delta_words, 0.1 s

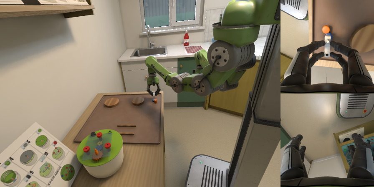R 423 613 1131, 0 100 0, -46 0 -89, 126, tips 18 -74 147, 18 74 147, -18 74 147, -18 -74 147. L 40 584 1017, 0 100 1, -100 0 1, 10, tips 19 13 145, 18 -12 146, -18 -15 146, -18 15 146. Base. Camera 647, -6 49 87, 99 12 0

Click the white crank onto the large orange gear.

R right 0 tipaway 0i500500500m500500500r500500500 L left 19 up 19 near 39 ccw 14 close 10t500481491i500527486m500528486r500473486 B500500500
